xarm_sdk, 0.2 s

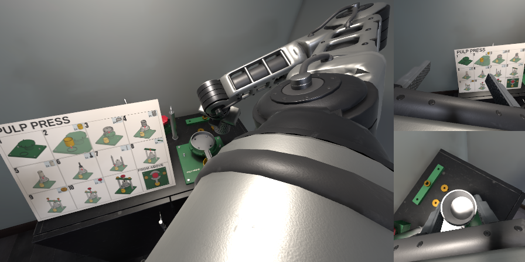R 231 -467 161, 5 -57 -82, -100 -7 -1, 57. L 425 150 423, 69 -60 -39, -72 -63 -30, 110. Base. Head -57 47. Camera 83 -67 551, 37 -57 -73, -84 -54 0
right.set_servo_cartesian([230.9, -466.6, 161.3, -179.6, -35.0, -86.0])
right.set_gripper_position(439)
left.set_servo_cartesian([424.5, 149.7, 423.5, -142.6, -60.6, -82.3])
left.set_gripper_position(850)
base.move(0.0, 0.0, 0.0)
head.move(-57.2, 46.9)

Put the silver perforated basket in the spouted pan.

right.set_servo_cartesian([259.8, -430.8, 161.6, -179.6, -35.0, -86.1])
right.set_gripper_position(404)
left.set_servo_cartesian([424.6, 149.8, 423.5, -142.6, -60.6, -82.3])
